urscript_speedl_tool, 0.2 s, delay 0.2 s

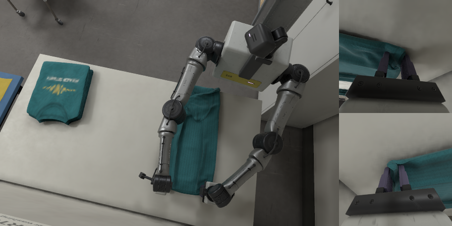R 2 1122 22, 0 100 1, 18 -1 98, 18. L 214 1120 -13, -18 98 8, -18 5 -98, 31. Base. Camera 1138, 3 94 34, 100 -3 0

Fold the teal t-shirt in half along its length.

speedl(in_tool([0.000, -0.002, 0.000, 0.01, 0.00, 0.00]), a=5) # right
rq_move(238) # right
speedl(in_tool([0.000, -0.002, -0.001, -0.01, 0.01, 0.01]), a=5) # left
rq_move(237) # left
set_base([0.000, 0.000, 0.00])
